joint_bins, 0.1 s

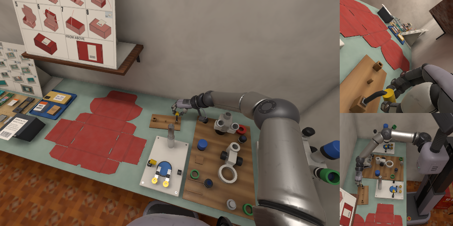R joints 96 19 38 64 22 -38 -109, 567 3 73, 3 27 -96, 20 94 27, 13, tips 12 26 104, 20 51 105, 5 51 106, -9 34 53. Torso joints 819. Base. Camera 125 5 683, 59 5 -81, 8 -100 0

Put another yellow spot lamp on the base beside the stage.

128 128 128 128 128 128 128 1 128 128 128 128 128 128 128 128 128 128 128 127 128 128 128 128
